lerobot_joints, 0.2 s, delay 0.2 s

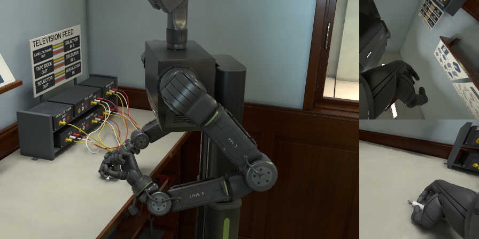R joints -50 23 5 114 28 -16 37, 253 -270 2, 25 48 -84, 89 -46 0, 2, tips 15 26 90, 16 45 92, 6 37 54, -9 36 48, -18 34 44. L joints -49 10 1 126 -24 58 -43, 285 156 291, 91 3 41, 17 89 -43, 11, tips 14 -23 91, 14 -56 92, 6 -37 63, -8 -34 56, -18 -33 50. Torso joints 841. Base. Camera 345 1395 892, -20 -91 -36, -98 21 3
{"right_j1.pos": -50.5, "right_j2.pos": 22.9, "right_j3.pos": 4.9, "right_j4.pos": 113.6, "right_j5.pos": 28.2, "right_j6.pos": -15.8, "right_j7.pos": 37.4, "right_grip.pos": 3, "right_thumb_x.pos": 14.8, "right_thumb_y.pos": 26.1, "right_thumb_z.pos": 90.3, "right_index_x.pos": 15.7, "right_index_y.pos": 45.0, "right_index_z.pos": 91.6, "right_middle_x.pos": 5.5, "right_middle_y.pos": 37.4, "right_middle_z.pos": 54.0, "right_ring_x.pos": -8.8, "right_ring_y.pos": 35.6, "right_ring_z.pos": 47.8, "right_little_x.pos": -17.9, "right_little_y.pos": 34.0, "right_little_z.pos": 44.0, "left_j1.pos": -49.2, "left_j2.pos": 10.1, "left_j3.pos": 1.0, "left_j4.pos": 126.5, "left_j5.pos": -24.3, "left_j6.pos": 58.4, "left_j7.pos": -43.3, "left_grip.pos": 13, "left_thumb_x.pos": 14.3, "left_thumb_y.pos": -23.1, "left_thumb_z.pos": 90.7, "left_index_x.pos": 14.3, "left_index_y.pos": -55.7, "left_index_z.pos": 92.1, "left_middle_x.pos": 5.6, "left_middle_y.pos": -36.9, "left_middle_z.pos": 62.6, "left_ring_x.pos": -8.3, "left_ring_y.pos": -33.9, "left_ring_z.pos": 55.7, "left_little_x.pos": -18.0, "left_little_y.pos": -33.0, "left_little_z.pos": 50.2, "t1.pos": 841.0, "forward.pos": 0.0, "left.pos": 0.0, "turn_left.pos": 0.0}

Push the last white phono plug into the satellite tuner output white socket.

{"right_j1.pos": -50.2, "right_j2.pos": 27.2, "right_j3.pos": 11.3, "right_j4.pos": 117.1, "right_j5.pos": 33.0, "right_j6.pos": -20.8, "right_j7.pos": 41.6, "right_grip.pos": 0, "right_thumb_x.pos": 14.5, "right_thumb_y.pos": 28.2, "right_thumb_z.pos": 89.3, "right_index_x.pos": 16.7, "right_index_y.pos": 42.1, "right_index_z.pos": 90.7, "right_middle_x.pos": 5.5, "right_middle_y.pos": 37.4, "right_middle_z.pos": 56.0, "right_ring_x.pos": -8.8, "right_ring_y.pos": 34.6, "right_ring_z.pos": 49.8, "right_little_x.pos": -18.0, "right_little_y.pos": 34.0, "right_little_z.pos": 45.0, "left_j1.pos": -49.1, "left_j2.pos": 10.1, "left_j3.pos": 1.0, "left_j4.pos": 126.4, "left_j5.pos": -24.3, "left_j6.pos": 58.4, "left_j7.pos": -43.3, "left_grip.pos": 13, "left_thumb_x.pos": 14.4, "left_thumb_y.pos": -22.5, "left_thumb_z.pos": 90.7, "left_index_x.pos": 14.3, "left_index_y.pos": -55.5, "left_index_z.pos": 92.0, "left_middle_x.pos": 5.5, "left_middle_y.pos": -36.9, "left_middle_z.pos": 62.7, "left_ring_x.pos": -8.5, "left_ring_y.pos": -34.1, "left_ring_z.pos": 54.9, "left_little_x.pos": -17.4, "left_little_y.pos": -33.1, "left_little_z.pos": 49.6, "t1.pos": 841.2, "forward.pos": 0.1, "left.pos": 0.0, "turn_left.pos": 0.0}
